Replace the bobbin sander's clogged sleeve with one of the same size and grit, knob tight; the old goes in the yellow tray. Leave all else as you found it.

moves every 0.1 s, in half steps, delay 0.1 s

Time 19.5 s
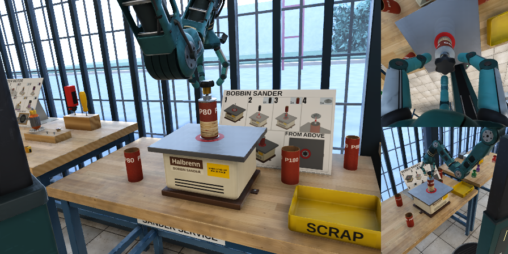C515 R511519464500600500515500401061t500461652i534520652m467519652e490498397

R498500501500538500500t500503500i496498500m504498500
Rt500500501i501501501m499501501
hold
Rt500501500i498499500m502499500
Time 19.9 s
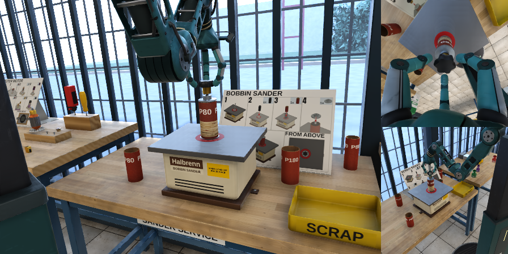C515 R510519464500600500486500401055t500463652i531518652m470518652e488499396

Rt500507500i492496500m508496500
Rt500512500i489494500m511494500
Rt500511500i494497500m505497500
Rt500501500i497498499m502499499
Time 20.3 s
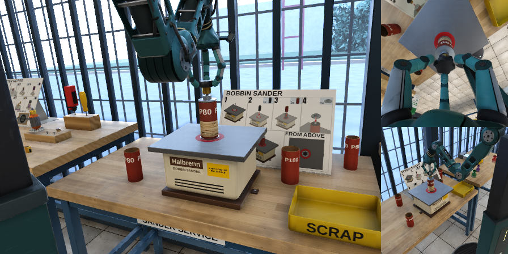C515 R511519464500600500486500401045t500469653i527516653m474515653e488499397

Rt500503498i492496497m507496497
Rt500507497i488493495m512494495
Rt500509496i486492494m513493494
R500500500500494500500m512493495
R500500500500462500500i487493495
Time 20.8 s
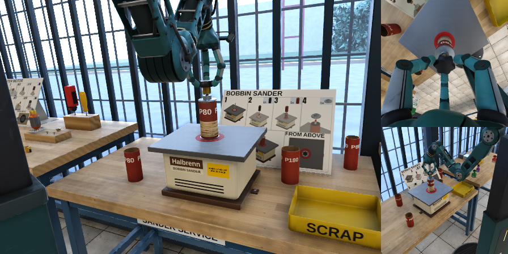C515 R511519464500600500487500401043t500470652i526515653m475514652e488499396

R500500500500430500500
R500500500500414500500
R500500500500410500500
R500500500501410502500
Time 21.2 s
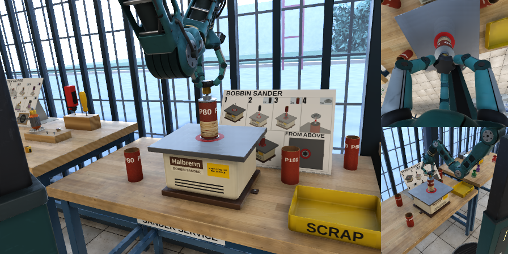C515 R511519464501600500537499407043t500470652i526515653m475514652e491497398

R500498500501416502500
R498492501500448500500
R498486501500482500500
hold
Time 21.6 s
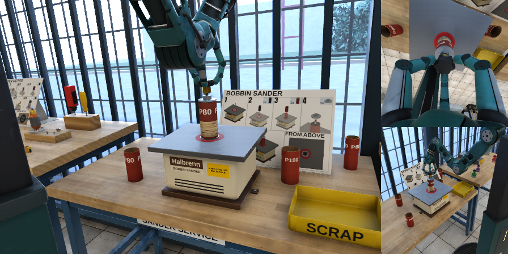C515 R511518464501600500576500435043t500470652i526515653m475514652e496493402

hold
R500498500
hold
R500496500
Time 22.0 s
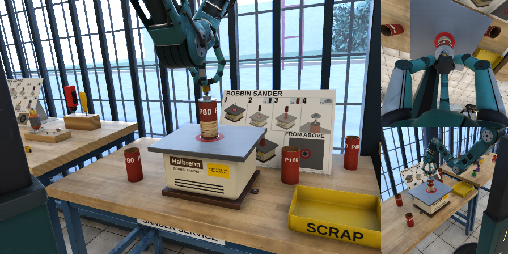C515 R511518464500600500576500436043t500470652i526515653m475514652e496492403

R500486500t500507498i489494496m511494496
R502476499m510495496
R511472495500504500500
R524474490498508501500t500507498
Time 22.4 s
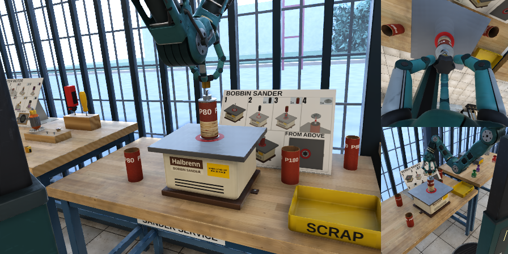C515 R511514464500600500576500435043t500470652i526515653m475514652e497492403

R546484483498514501500i490494496m510495497
R565496476500520500500t500506498m510495497
R578514471500526500500m509495497
R578530471500530500500
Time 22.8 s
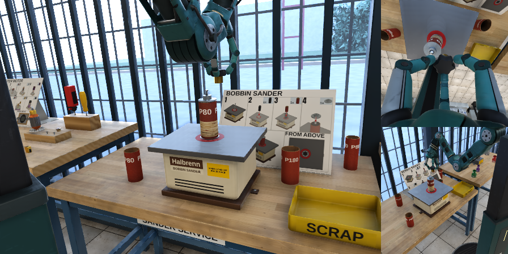C515 R522512460500600500568500426043t500470652i526515653m475515653e502490403

R561556477500534500500
R536576485502536499500
R515590493501536497500
R503592498499536498500
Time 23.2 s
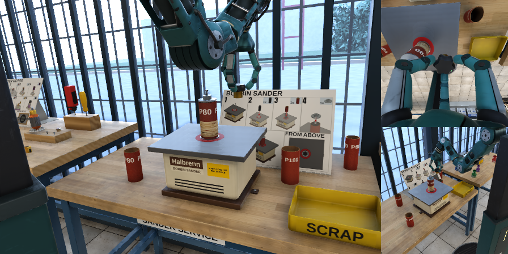C515 R534525456499600500547500412043t500470652i526515653m475515653e504494395

R497594499499534498500
R498590501502530499500
R498580501502522499500
R497564499502516499500
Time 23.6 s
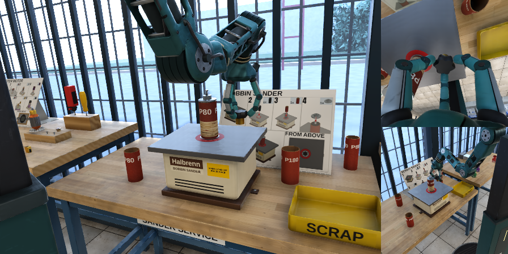C515 R534545456499600500525500403043t500470652i526515653m475515653e498499389

R497548499501510497500
R498534501502506499500t500505499i493496498m507496498
R498518501500504500500t500502499i497499499m502499499
Rt500499500i501500500m499500500
